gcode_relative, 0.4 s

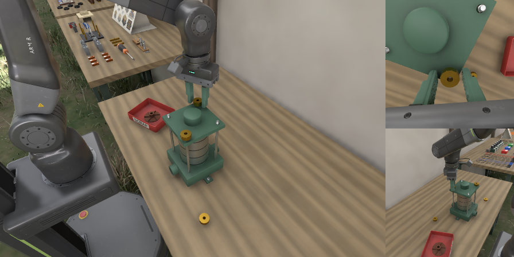R 471 -126 214, 0 0 -100, -48 87 0, 37. Camera 206 -574 604, 34 63 -70, 86 -51 -4

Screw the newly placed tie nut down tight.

G91 G1 X0.1 Y0.7 Z-0.6 A0.0 B0.0 C46.1 S37.0
